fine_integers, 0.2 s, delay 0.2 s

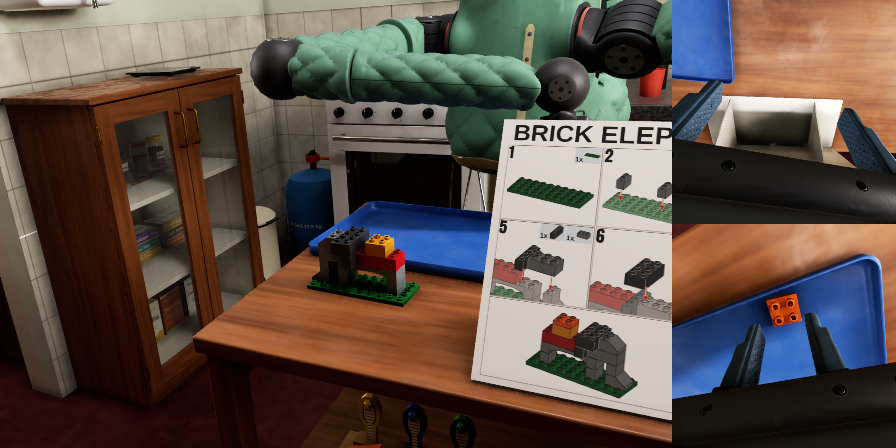R 494 235 52, 0 0 -100, 0 100 0, 39. L 581 469 319, 0 0 -100, 0 100 0, 110. Camera 1479 538 400, -74 -58 -34, -60 80 -7
49364,23466,5155,12,31406,-30,3940,58058,46905,31857,7,-31395,21,11000

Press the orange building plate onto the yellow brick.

49060,23669,5041,-144,31449,-7,3940,58082,46813,31875,11,-31384,17,11000
